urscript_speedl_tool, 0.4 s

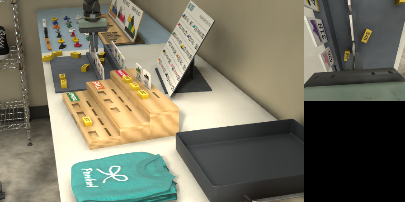R -249 528 2025, 0 100 0, -97 0 -23, 4. Base. Camera 612, -1 35 94, 100 2 0

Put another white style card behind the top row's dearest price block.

speedl(in_tool([0.051, -0.007, -0.187, 0.00, 0.00, -0.02]), a=5)
rq_move(255)
set_base([0.000, 0.000, 0.000])
